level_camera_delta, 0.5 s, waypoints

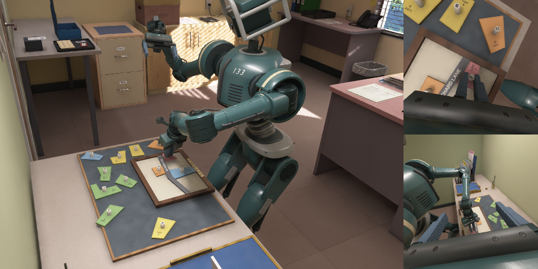R -149 405 1401, 22 35 -91, -95 -15 -28, 110. L -109 782 1256, -22 93 29, 76 -3 65, 14. Base. Camera 838, 2 48 88, 100 -4 0

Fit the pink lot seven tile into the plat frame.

R500500500 L498503501500500500494 B500500500
